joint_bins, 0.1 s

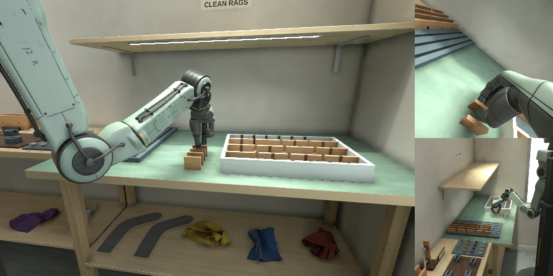R joints -20 7 113 22 -89 -33, 504 256 43, 1 0 -100, 51 86 1, 15, tips 20 39 149, 31 73 150, 9 73 150, -13 48 80. Torso joints 620. Base. Camera 255 -464 295, 35 89 -28, 93 -37 -2

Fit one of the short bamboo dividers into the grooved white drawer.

128 128 128 128 128 128 11 128 130 128 128 127 128 128 126 128 128 128 128 128 128 128 128
